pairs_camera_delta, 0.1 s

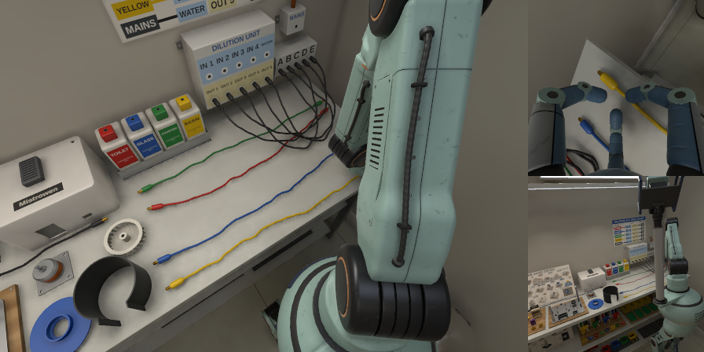R 331 -29 800, 53 15 83, -67 67 31, 27, tips 0 -22 132, 18 11 133, -19 11 133. Base. Head -32 58. Camera 695, 0 -53 -85

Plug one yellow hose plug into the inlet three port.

position x=+15 y=-7 z=+9 rotation rx=+0.0 ry=-1.0 rz=-1.5 index index_x=+0 index_y=+0 index_z=+0 middle middle_x=+0 middle_y=+0 middle_z=+0 | base forward=+0 left=+0 turn_left=+0.0
